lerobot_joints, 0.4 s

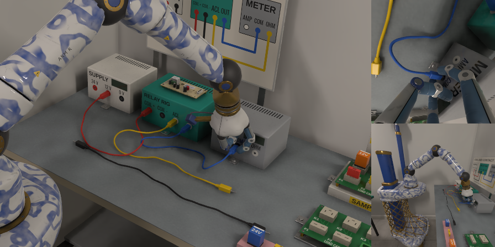R joints 9 51 -23 86 44 36 -56, 626 -220 48, 32 0 -95, 95 -1 32, 27, tips 0 27 108, 17 9 145, -17 9 145. Torso joints 529. Base. Camera -469 -754 863, 72 45 -53, 55 -83 6
{"j1.pos": 9.4, "j2.pos": 50.8, "j3.pos": -22.7, "j4.pos": 85.6, "j5.pos": 44.2, "j6.pos": 36.0, "j7.pos": -55.5, "grip.pos": 19, "thumb_x.pos": 0.0, "thumb_y.pos": 27.2, "thumb_z.pos": 107.6, "index_x.pos": 17.1, "index_y.pos": 8.8, "index_z.pos": 145.4, "middle_x.pos": -16.5, "middle_y.pos": 8.8, "middle_z.pos": 145.0, "t1.pos": 529.2, "forward.pos": 0.0, "left.pos": 0.0, "turn_left.pos": 0.0}

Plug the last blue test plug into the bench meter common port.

{"j1.pos": 11.2, "j2.pos": 49.2, "j3.pos": -20.2, "j4.pos": 88.7, "j5.pos": 46.3, "j6.pos": 32.5, "j7.pos": -59.2, "grip.pos": 19, "thumb_x.pos": 0.0, "thumb_y.pos": 27.2, "thumb_z.pos": 107.3, "index_x.pos": 16.9, "index_y.pos": 9.1, "index_z.pos": 146.4, "middle_x.pos": -16.4, "middle_y.pos": 9.1, "middle_z.pos": 146.1, "t1.pos": 529.3, "forward.pos": 0.1, "left.pos": 0.0, "turn_left.pos": 0.0}
